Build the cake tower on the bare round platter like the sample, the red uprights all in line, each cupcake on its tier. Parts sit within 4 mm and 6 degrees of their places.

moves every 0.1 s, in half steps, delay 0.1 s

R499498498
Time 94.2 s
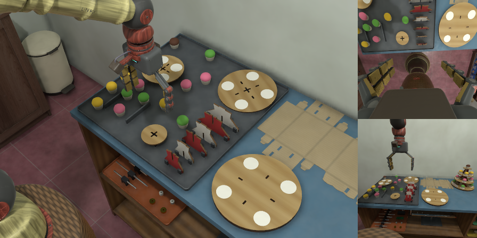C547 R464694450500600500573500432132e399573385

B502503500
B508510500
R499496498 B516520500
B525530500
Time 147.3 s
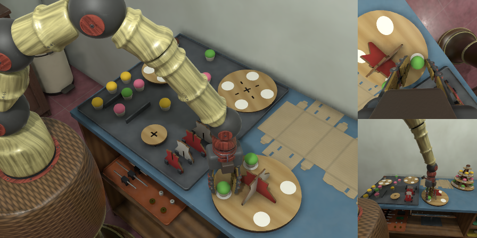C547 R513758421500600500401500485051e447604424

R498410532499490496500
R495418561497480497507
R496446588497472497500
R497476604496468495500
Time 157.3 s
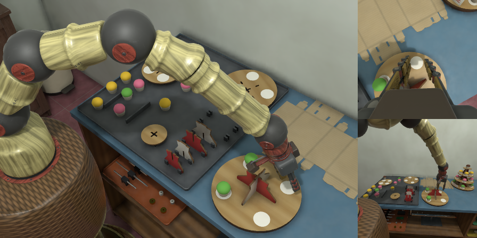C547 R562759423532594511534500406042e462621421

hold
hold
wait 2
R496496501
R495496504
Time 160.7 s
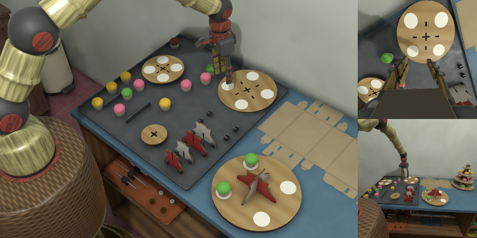C547 R519749539506600501540499408058e446619484

R459494605499498509500
R464500594
R470508580499500504500
R480518547499500504500
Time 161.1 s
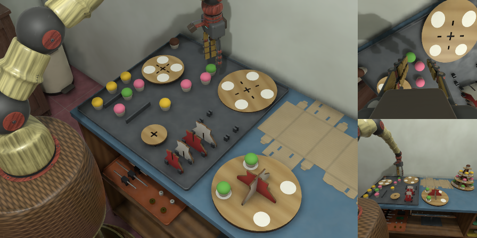C547 R511750559501600500541499409058e444627495

R491520518
R499514498
hold
R501496496
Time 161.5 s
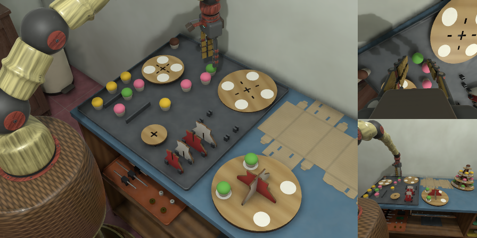C547 R510753561500600499541500409058e444630497

hold
hold
Re507506508
hold
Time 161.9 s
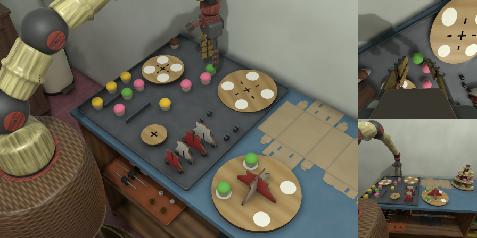C547 R510753561500600500541500409058e445630497

R499496498
R499502498
R497512499
R497528499
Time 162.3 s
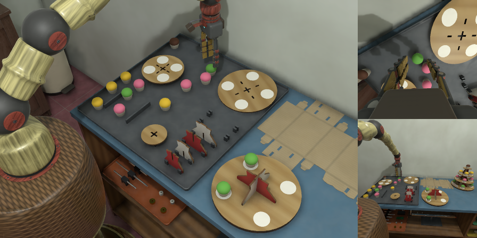C547 R510754561500600500541500409058e445631497

R497544499
R499548498502498499500
R499538498
R499518496
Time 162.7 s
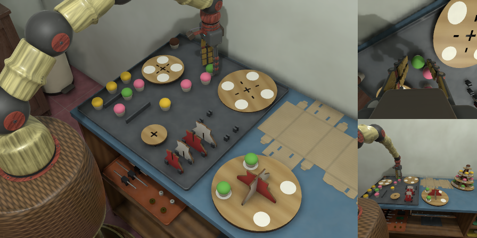C547 R510764562500600500541500409058e447636499

hold
R499496498
hold
R499498498500500500482
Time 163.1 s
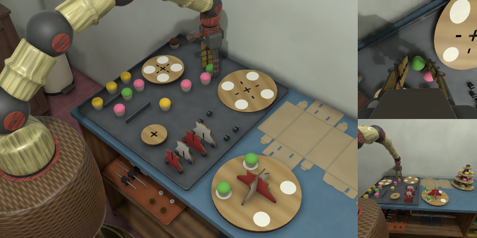C547 R510765562500600500541500409058e447637499

hold
hold
hold
hold
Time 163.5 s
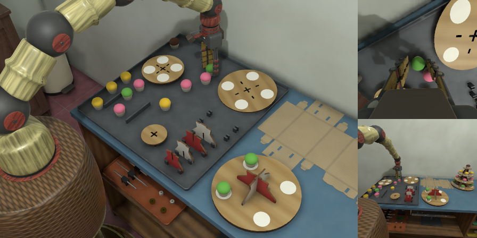C547 R510765562500600500541500409047e447637499

hold
R499496498500500500497
hold
hold
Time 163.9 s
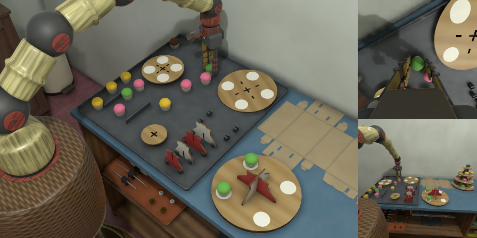C547 R510765562500600500541500409040e447637499

hold
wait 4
R501496496
hold
hold
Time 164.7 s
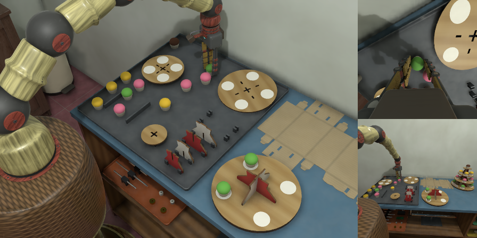C547 R510765561500600500541500409039e447637499

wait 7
R499484496
R499466496
R500438494500502500500
R503418484
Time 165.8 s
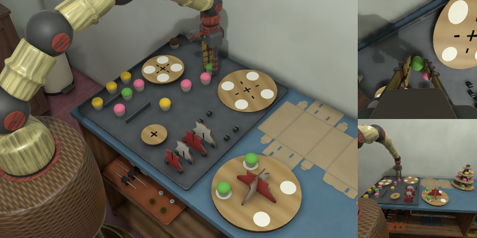C547 R510761561500600500541500409039e446633498

R513416458
R523432431
R534462406
R539486396500502500500
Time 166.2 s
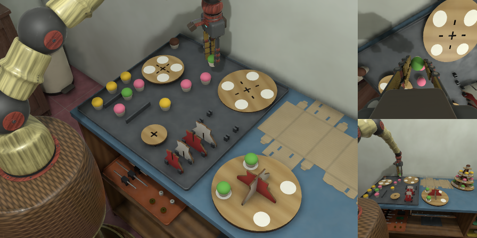C547 R514746552500600500541500409039e445622489

R539500390
R537502392498502501500
R537502392498502501500
R537502392
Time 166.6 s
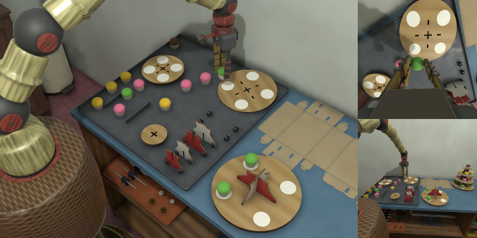C547 R522746530500600500540500408039e450618478

R537502390
R537500392499502498500
R537502392
R535502393498502501500
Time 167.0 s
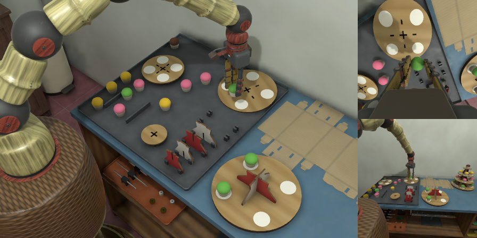C547 R531747507500600501538501408039e454616466

R538502394498502501500
R536502395
R536502395499502498500
R536500395
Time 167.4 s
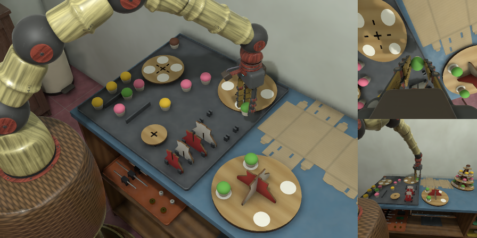C547 R539749485499600501537501407039e459617455

R535500393
R535500393497502499500
R535502393
R536502395
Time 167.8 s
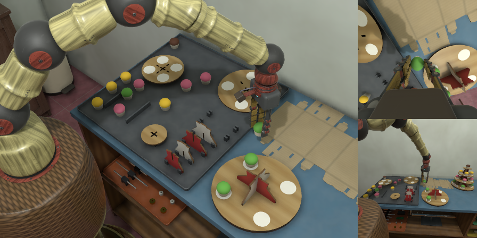C547 R547750463500600500536500407039e463619444

R538500394500502500500
R536502395
R538500394
R535504397497502499500
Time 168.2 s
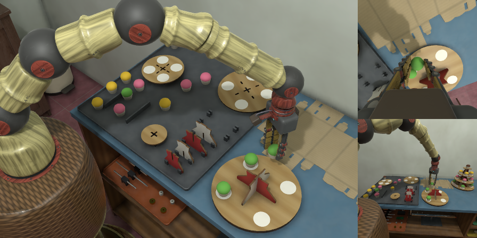C547 R556751441499600501535501406039e468624433

R530516409
R522530429
R510536461
R502528487
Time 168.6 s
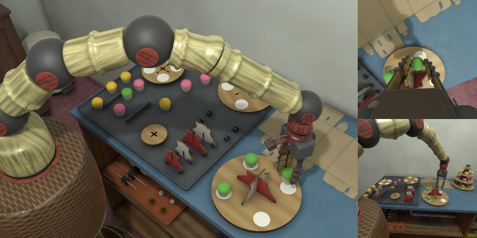C547 R562756424499600500535501406039e472632425

R499514503
R497502503
hold
hold
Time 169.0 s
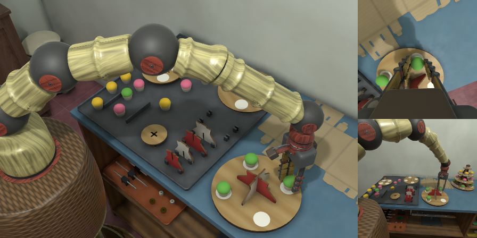C547 R563759424500600500535500406039e473633425

hold
hold
hold
R497494503
hold
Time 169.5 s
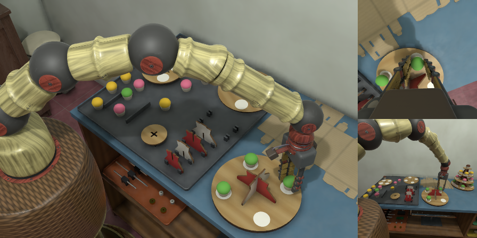C547 R563759424500600500535500406039e473633425

R496496501
hold
hold
hold
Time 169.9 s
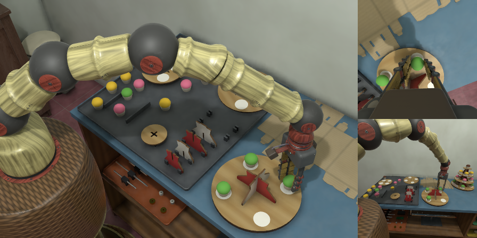C547 R563759424500600500535500406039e473633425

R496498501
R496500501
R496506501
R498508501
R496508501
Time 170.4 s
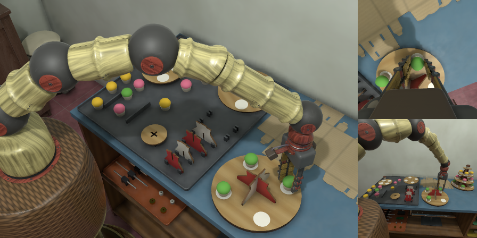C547 R562761424500600500535500406039e473634425

R496502501500502500512
hold
hold
hold
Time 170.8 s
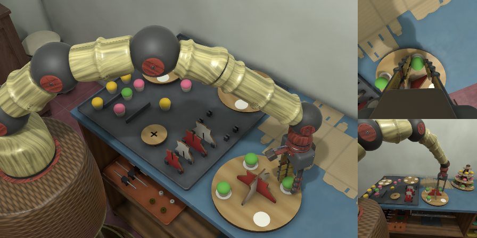C547 R562762424500600500534500406045e473635426

hold
hold
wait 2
R497484499
R497466499500498500500
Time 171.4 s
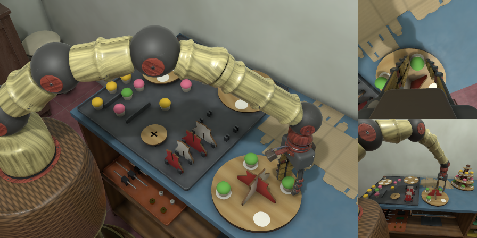C547 R562761424499600500534500406051e473634426

R498436501
R494412502500498500500
R485394511500494500500
R469396521500486500500
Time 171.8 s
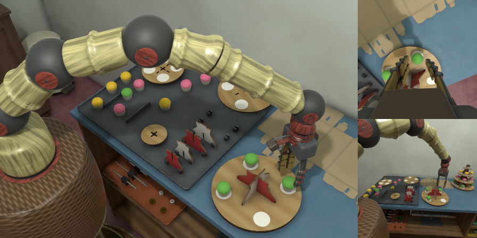C547 R561746425500600500536500407051e469625426

R450420540500476500500
R429454554500466500500
R420484563501462502500
R421500565501460502500
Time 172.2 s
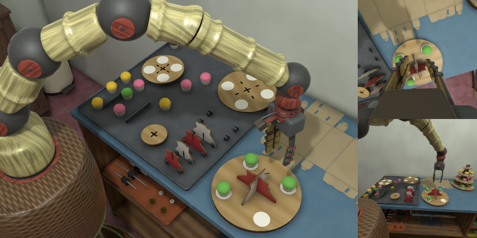C547 R549735435501600500555499417051e458610431

R421508565501460502500
R420510563501460502500
R420508563500460500500
R418508564500460500500
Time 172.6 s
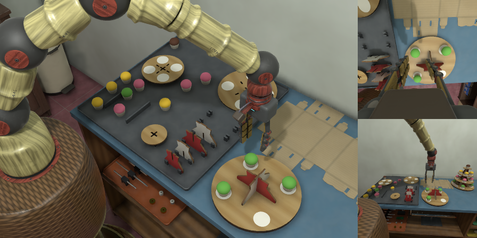C547 R533738448500600500577499436051e450603438

R420508563501460502500
R420508563501460502500
R420510563501460502500
R420508563501460502500
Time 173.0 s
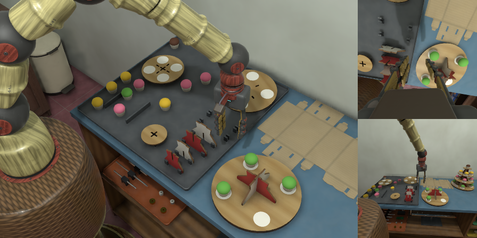C547 R517740461500600499592499461051e441598444

R420508563501460502500
R420508563503460501500
R420508563502460499500
R420508563500460500500
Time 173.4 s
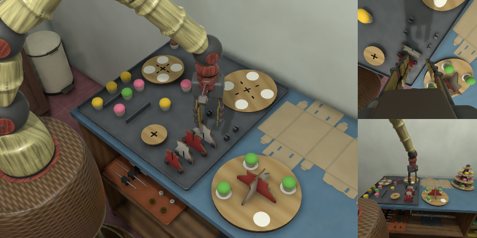C547 R501742474501600500599499489051e434594450

R421508565501460502500
R420510563501460502500
R420510563501460502500
R422508562503460501500
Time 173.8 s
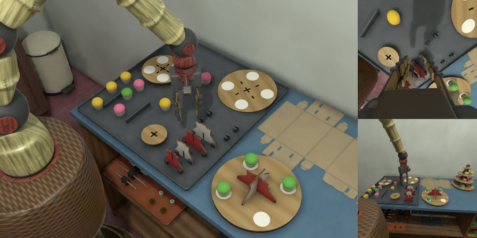C547 R485745488501600499598500518051e426593457

R420508563503460501500
R420510563503460501500
R420508563501460502500
R422510562501460502500
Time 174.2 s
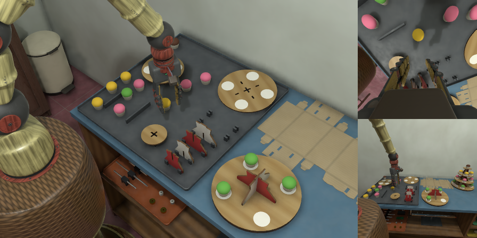C547 R468747501500600499589500545051e420592464

R422510562501460502500
R422510562503460501500
R423508564503460501500
R424508562503460501500
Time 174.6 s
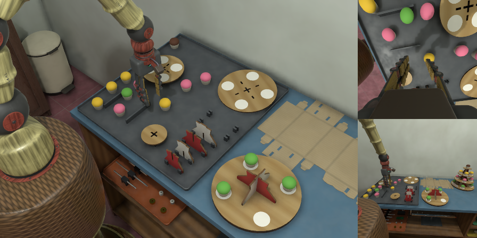C547 R452750514501600499573500569051e413592471

R424508562501460502500
R424508562501462502500
R431508557501464502500
R438508548503468501500
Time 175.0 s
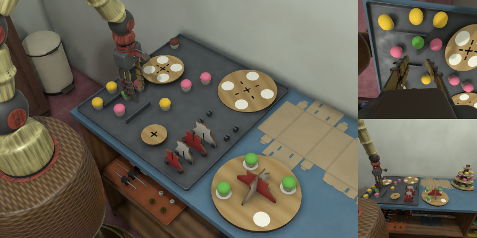C547 R436752527501600499551501586051e406594479

R455504536503476501500
R470502523503484501500
R487500511
R494498502
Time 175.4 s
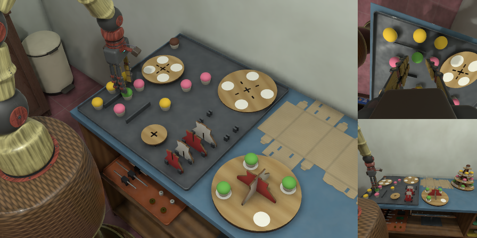C547 R429753533501600500539500592051e402595483

hold
hold
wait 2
R503498497
R504498494
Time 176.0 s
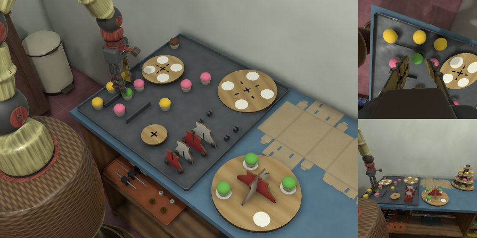C547 R429753533500600500540500592051e402595483

hold
hold
hold
R499508496
R499522496500498500500
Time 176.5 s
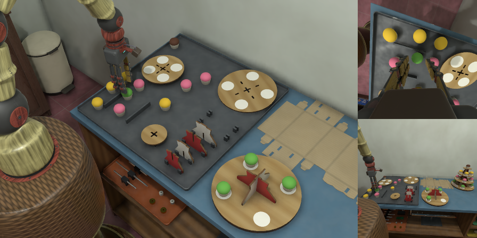C547 R429754532500600500540500592051e403595483

R499536496
R499540498
R499536498
R499526498
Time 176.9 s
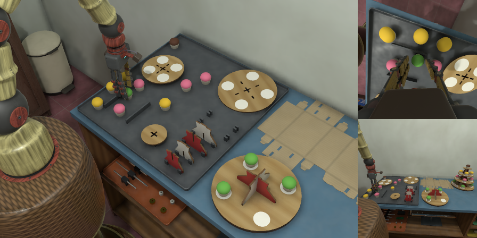C547 R429761532500600500539500592051e405600488

R499514496
hold
hold
R501496497500500500488
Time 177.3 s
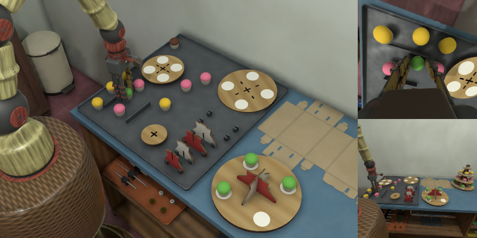C547 R429765532500600500539500592051e406602489

hold
hold
hold
hold
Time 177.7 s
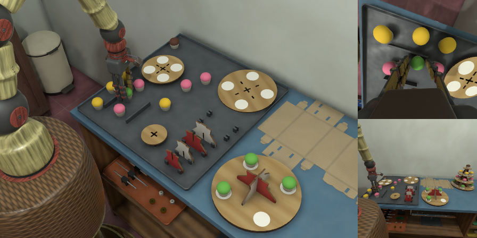C547 R429765532500600500539500592051e406602489

hold
hold
hold
hold
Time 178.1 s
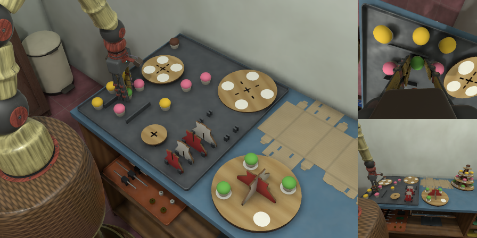C547 R429765532500600500539500592040e406602489

hold
hold
hold
R499484496
R501468496
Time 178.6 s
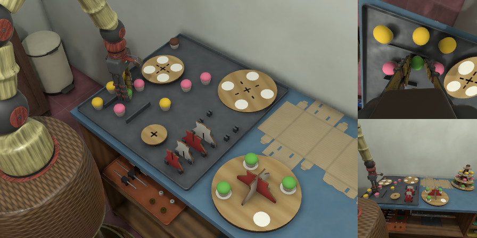C547 R429764532500600500539500592039e406601488

R503438495
R509418489500502500500
R523410469
R541420446500504500500
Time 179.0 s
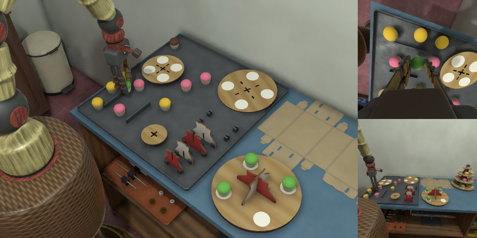C547 R431749530501600500540500592039e402592478

R559446425501504502500
R570470415500506500500
R572488408498506501500
R572492408497506499500
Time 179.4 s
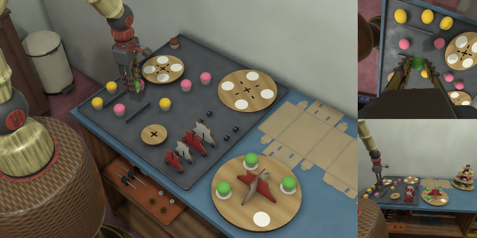C547 R445742514500600501543499590039e405587466

R572494406497504499500
R572494406497504499500
R573494405497506499500
R574492407499506498500
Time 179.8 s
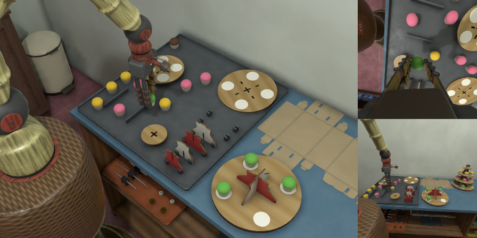C547 R459741495499600500546500589039e411586457

R574492407499506498500
R574492407
R574494407497504499500
R572494408497506499500
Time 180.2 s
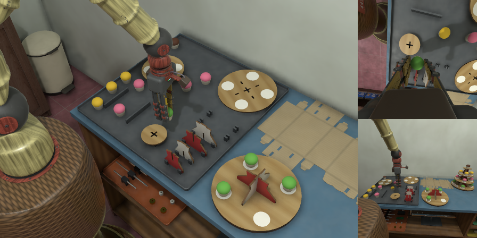C547 R475740476499600501549499587039e418586449

R572494408497506499500
R572494408497506499500
R572494408497506499500
R574492407497506499500
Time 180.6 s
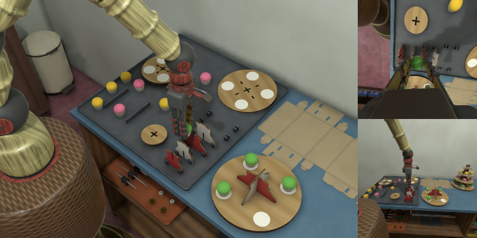C547 R490739458499600501553500585039e425588441

R572492408497506499500
R572494408
R573494410499504496500
R573492410499506496500
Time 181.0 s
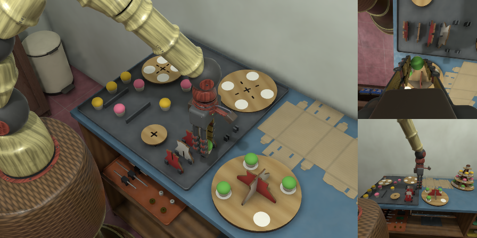C547 R505738439499600501555500583039e433592433

R570492409497506499500
R572492408497506499500
R572494408497506499500
R570494409
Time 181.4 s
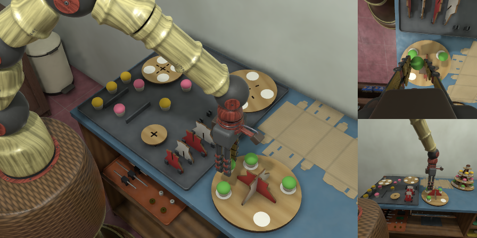C547 R521737421499600501559500581039e442597424

R571498410499504498500
R568508414499506498500
R560536422
R546566438497504499500
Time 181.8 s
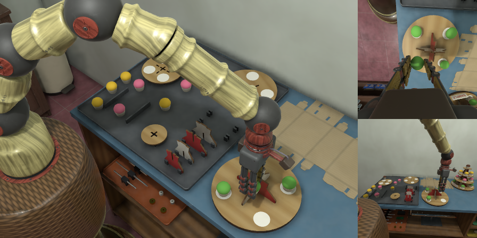C547 R535740403499600501562500579039e452606415

R528586463
R512586485
R499566498
R498540501
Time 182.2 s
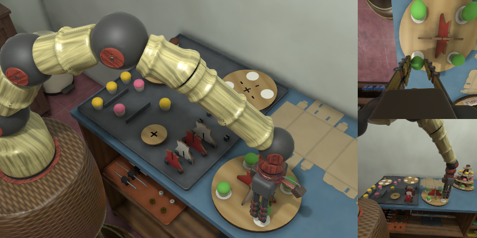C547 R539757398499600500562501578039e460618412

R496516501
hold
hold
hold
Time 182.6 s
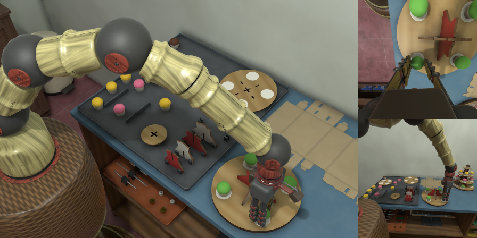C547 R539759398500600500563500578039e461620412

hold
hold
R496496501
R495496504
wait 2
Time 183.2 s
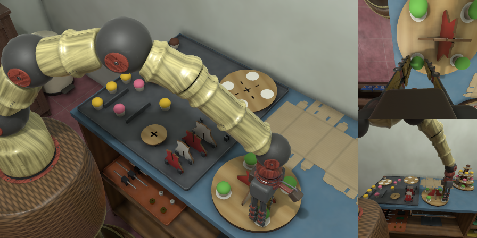C547 R539759399500600500562500578039e461619412

hold
R497498499
R497500499
R499504498
R500506500
